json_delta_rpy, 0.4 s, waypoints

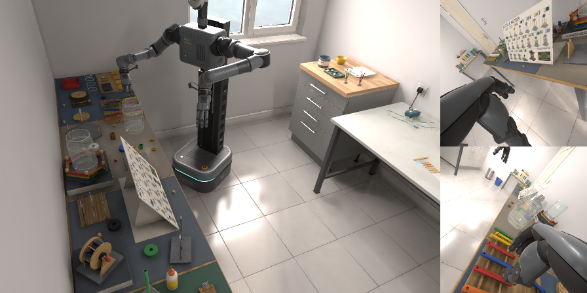R 441 -317 104, 7 8 -99, 67 74 10, 37, tips 17 21 124, 26 72 125, 6 78 125, -13 40 67. L 544 340 204, 0 1 -100, -87 -50 0, 96, tips 17 13 122, 29 -106 123, 6 -107 125, -18 -107 121. Base. Camera 1763 1170 1143, -69 -39 -61, -53 85 6

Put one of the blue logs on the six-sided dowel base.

{"right": {"position": {"x": 17.7, "y": 22.3, "z": -37.3}, "rotation": {"roll": 1.7, "pitch": -2.4, "yaw": 7.8}, "grip": 0.21, "thumb": {"thumb_x": 0.0, "thumb_y": 7.8, "thumb_z": 0.1}, "index": {"index_x": -0.4, "index_y": -7.8, "index_z": 0.1}, "middle": {"middle_x": 0.0, "middle_y": -12.7, "middle_z": 0.1}, "ring": {"ring_x": 0.5, "ring_y": 0.3, "ring_z": 0.8}}, "left": {"position": {"x": 0.1, "y": 0.0, "z": -0.1}}, "base": {"forward": 0.1, "left": 0.0, "turn_left": 0.0}}
